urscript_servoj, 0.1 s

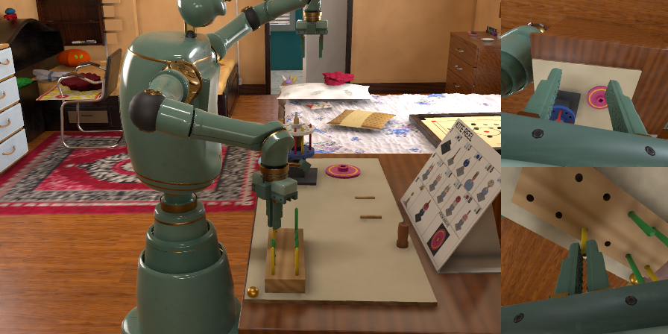R joints 62 97 -69 108 115 -88 -7, 344 -526 116, -1 0 -100, 71 -71 -1, 7. L joints 132 59 -100 96 160 -135 -8, 462 344 375, 1 0 -100, 99 -11 1, 52. Torso joints 311. Base. Camera 382 -1775 730, -7 93 -35, 100 6 -3
servoj([1.0742, 1.6910, -1.2102, 1.8854, 2.0080, -1.5427, -0.1232]) # right
rq_move(240) # right
servoj([2.2981, 1.0225, -1.7438, 1.6683, 2.7933, -2.3646, -0.1312]) # left
rq_move(135) # left
set_torso([0.311])
set_base([0.000, 0.000, 0.0000])

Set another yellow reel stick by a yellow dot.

servoj([1.0770, 1.6936, -1.2030, 1.8874, 2.0163, -1.5542, -0.1191]) # right
rq_move(255) # right
